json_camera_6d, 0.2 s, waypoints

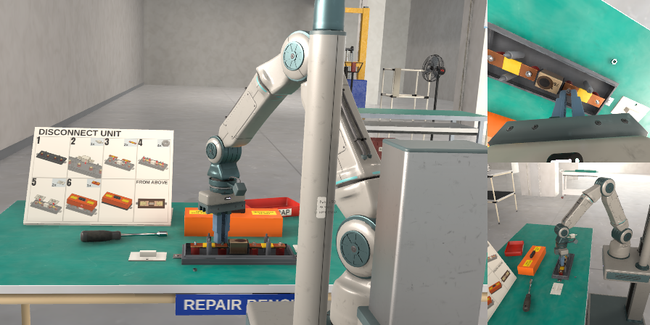R -57 188 1366, -4 98 18, -82 7 -57, 9. Base. Camera 1339, 4 -98 -18
{"arm": {"position": [-0.057, 0.188, 1.366], "rotation": [0.572, 0.172, -0.802, -0.820, 0.073, -0.568], "gripper": 0.009}, "base": [0.000, 0.000, 0.000]}

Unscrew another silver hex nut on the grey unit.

{"arm": {"position": [-0.057, 0.189, 1.362], "rotation": [0.850, 0.129, -0.510, -0.525, 0.135, -0.840], "gripper": 0.001}, "base": [0.000, 0.000, 0.000]}
